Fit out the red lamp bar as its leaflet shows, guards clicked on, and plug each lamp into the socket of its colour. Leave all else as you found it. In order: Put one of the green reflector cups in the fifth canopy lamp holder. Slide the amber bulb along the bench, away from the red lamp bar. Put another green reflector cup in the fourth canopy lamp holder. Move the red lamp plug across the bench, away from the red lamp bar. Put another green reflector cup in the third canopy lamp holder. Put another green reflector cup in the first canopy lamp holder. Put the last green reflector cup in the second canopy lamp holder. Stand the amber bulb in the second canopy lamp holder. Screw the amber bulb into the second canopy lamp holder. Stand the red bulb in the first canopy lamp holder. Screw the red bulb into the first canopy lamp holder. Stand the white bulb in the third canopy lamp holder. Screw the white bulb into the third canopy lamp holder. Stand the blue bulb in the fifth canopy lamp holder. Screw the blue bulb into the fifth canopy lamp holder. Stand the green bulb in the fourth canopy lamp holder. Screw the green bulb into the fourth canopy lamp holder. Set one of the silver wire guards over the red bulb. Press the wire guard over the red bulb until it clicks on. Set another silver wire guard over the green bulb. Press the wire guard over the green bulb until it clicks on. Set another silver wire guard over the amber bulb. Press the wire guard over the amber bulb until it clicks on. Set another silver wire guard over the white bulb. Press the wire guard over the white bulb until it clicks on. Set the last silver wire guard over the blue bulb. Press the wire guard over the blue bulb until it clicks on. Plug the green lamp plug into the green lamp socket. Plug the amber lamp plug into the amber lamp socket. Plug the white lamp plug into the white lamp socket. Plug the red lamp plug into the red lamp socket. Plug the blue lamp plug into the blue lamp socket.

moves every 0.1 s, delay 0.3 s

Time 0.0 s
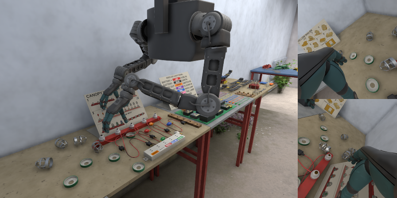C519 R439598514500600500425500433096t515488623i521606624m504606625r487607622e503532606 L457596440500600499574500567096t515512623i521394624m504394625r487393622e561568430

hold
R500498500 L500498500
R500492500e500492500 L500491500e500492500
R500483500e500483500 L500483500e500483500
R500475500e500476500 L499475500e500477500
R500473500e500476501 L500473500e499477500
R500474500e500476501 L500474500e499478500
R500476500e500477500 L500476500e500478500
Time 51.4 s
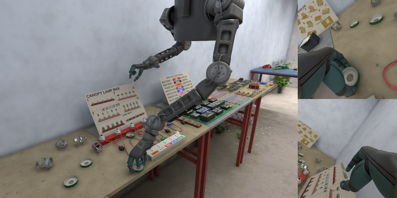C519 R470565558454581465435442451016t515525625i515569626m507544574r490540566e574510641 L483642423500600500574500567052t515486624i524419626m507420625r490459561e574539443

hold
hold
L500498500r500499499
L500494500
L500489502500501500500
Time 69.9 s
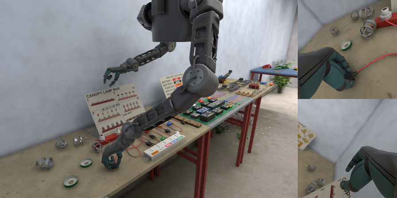C519 R433565524454581465435442451016t515525625i515569626m507544574r490540566e537510607 L452641424500600500600500498019t515470625i523436625m507437625r489457556e543535400

Lt501489497i500506498m500505498
Lt499500500i500501500m500501500
Lt500502500i500498500m500498500
Lt500504500i499495500m500496500
Lt500510500i500489500m500489500r500501502
Lt500522499i500479500m500478500r501502506
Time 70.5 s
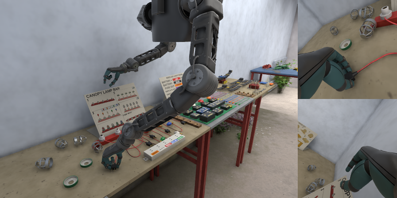C519 R433565524454581465435442451016t515525625i515569626m507544574r490540566e537510607 L453642424500600500600500498020t515471625i524436625m507436625r489457556e543535401

Lt500521499i500480500m500479500r501502508
Lt500514499r501502506
Lr500501504
Lt500501500r500500503
hold
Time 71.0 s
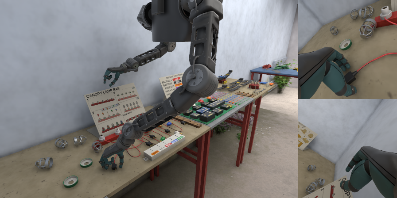C519 R433565524454581465435442451016t515525625i515569626m507544574r490540566e537510607 L453642424500600500600500498059t515490625i523417626m507416626r490459561e543535401

Lm499500500
hold
L500497500
L500493500
L500488500500499500500
L500482500500496500500e506495490
L500476500500492500500
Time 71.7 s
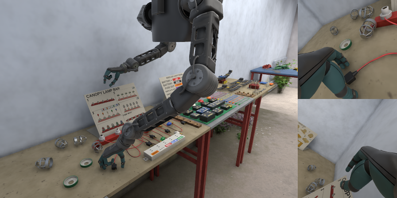C519 R433565524454581465435442451016t515525625i515569626m507544574r490540566e537510607 L453642424500600500600500498069t515495624i523412626m506411625r490460566e543535400

L499471500500486500500
L500468501500480500500
L500468501500476500500
L500471499499475500500
L499478499499479500500
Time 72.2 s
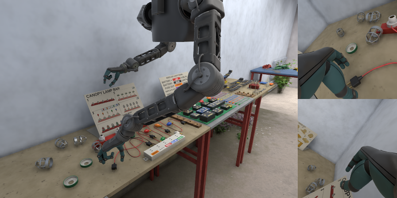C519 R433565524454581465435442451016t515525625i515569626m507544574r490540566e536510608 L452632424500600500600500509069t515495624i523412626m506411625r490460566e548534397

L499485500500485500500
L499492500500492500500
L500496500
hold
hold
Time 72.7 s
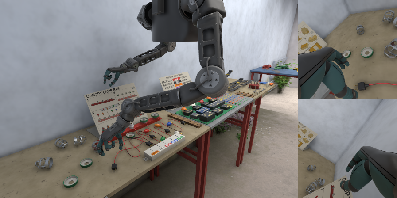C519 R433565524454581465435442451016t515525625i515569626m507544574r490540566e536510607 L452619424500600500590500544069t515495624i523411626m506411625r490460566e554537402

L500501500
B499500499
B493499492
B482495478
B469491460
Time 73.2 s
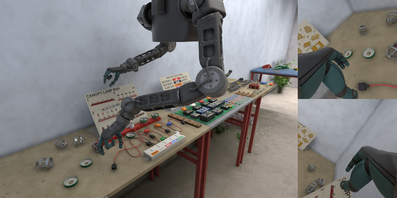C519 R433565524454581465435442451016t515525625i515569626m507544574r490540566e537510607 L452618424500600500589500546069t515495624i523411626m506411625r490460566e554537402

B458488445
B449484434
B445479427
B444475424
B447473426
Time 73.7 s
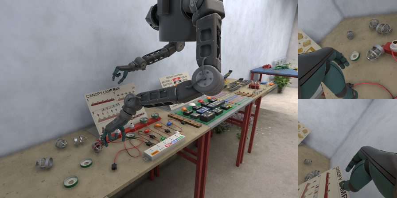C519 R447565545450581471430442459016t515525625i515569626m507544574r490540566e555510614 L454618443500600500593500536069t515495624i523411626m506411625r490460566e553537408

B453473432
B461476443
B472481456
B484487473
hold
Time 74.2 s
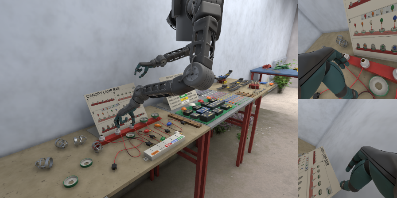C519 R481565589444581484422442477016t515525625i515569626m507544574r490540566e603510628 L462618488500600500599500511069t515495624i523411626m506411625r490460566e549537429

hold
hold
hold
hold
hold
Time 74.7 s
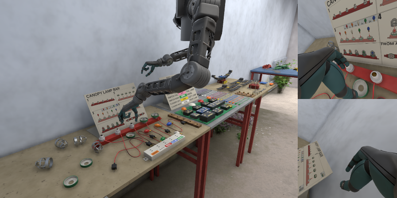C519 R490565598443581488421442483016t515525625i515569626m507544574r490540566e619510631 L465618499500600500600500505069t515495624i523411626m506411625r490460566e548537437

L501500498500497500500
L503502496500492500500
L505505493500486500500
L507510491500479500500
L507515490500473500500
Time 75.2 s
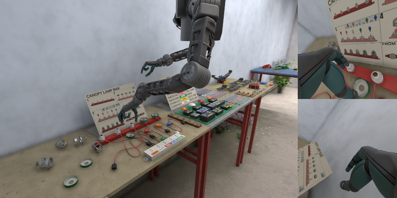C519 R490565599443581488421442482016t515525625i515569626m507544574r490540566e618510630 L465618499500600500600500507069t515495624i523411626m506411625r490460566e548537437

L508519490500469500500
L506520491499471500500e504510530
L504519494499475500500e499508527
L501514496499482500500
L501509498500488500500
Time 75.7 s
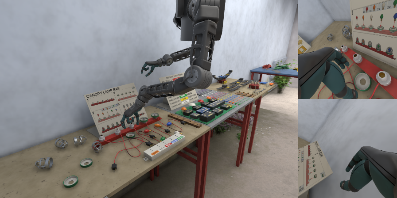C519 R490565599443581488421442483016t515525625i515569626m507544574r490540566e618510630 L469625495500600501588500547069t515495624i523411626m506411625r490460566e554542446

L500504498500494500500
hold
L500500500
hold
hold
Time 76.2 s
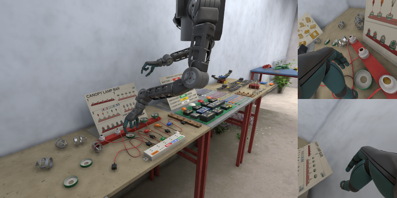C519 R490565599443581488421442483016t515525625i515569626m507544574r490540566e618510630 L469630493500600500574500567069t515495624i523411626m506411625r490460566e553545456

hold
hold
L499500499
L499500498
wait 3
L498504503
L496508507
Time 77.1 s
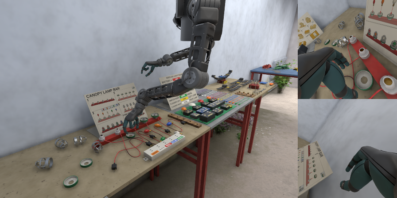C519 R490565599443581488421442483016t515525625i515569626m507544574r490540566e618510630 L469630493500600500575500567069t515495624i523411626m506411625r490460566e553545455

L493514512
L492519513499499500500
L493521511
L495519507
R500500500 L499515502
L500510500
